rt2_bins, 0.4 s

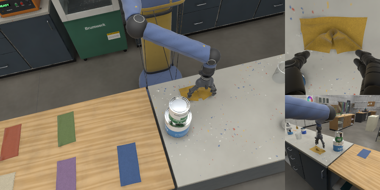R 837 69 64, 0 -1 -100, 8 100 -1, 140, tips 0 -82 177, 15 80 178, -15 80 178. Camera 1514 -382 1210, -56 5 -83, 22 97 -9

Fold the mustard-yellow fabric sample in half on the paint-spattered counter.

0 128 127 128 128 129 128 0 128 113 122 128 143 122 128 143 123
